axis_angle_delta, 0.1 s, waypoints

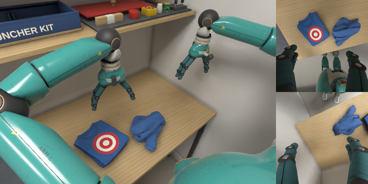R 518 -223 315, 0 0 -100, 0 100 0, 126, tips 0 -75 146, 12 74 147, -12 74 147. L 452 168 308, 0 0 -100, 0 -100 0, 126, tips 0 75 145, 12 -74 147, -12 -74 147. Base. Camera -2 248 738, 71 -28 -65, -34 -94 3

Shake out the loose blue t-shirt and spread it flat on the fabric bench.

right position: -0.1 -0.1 0.0
left position: -0.1 -0.1 0.1; rotation: 0.30 -0.95 -0.01 0.1
base: 2.3 1.7 -2.1
